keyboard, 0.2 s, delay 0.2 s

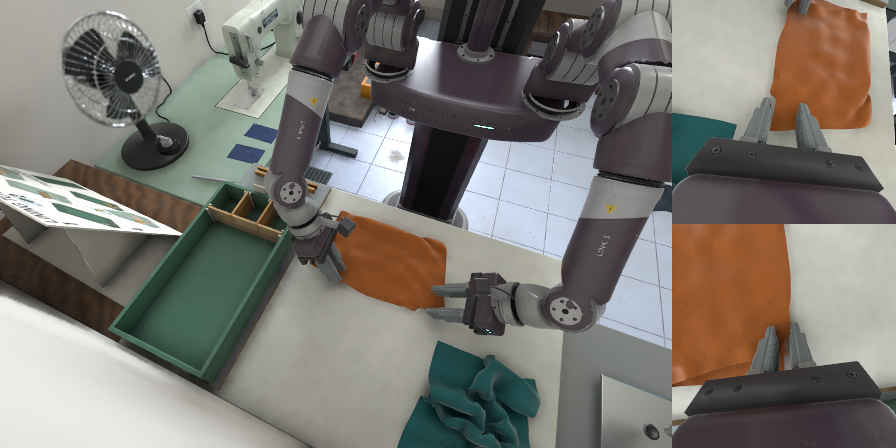R -27 635 294, 35 88 -31, -30 -21 -93, 20. L 172 626 220, -65 70 28, 36 -3 93, 36. Base. Camera 657, -3 84 54, 100 4 0

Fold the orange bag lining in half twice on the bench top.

L> a1 f1 s2 e1 x3
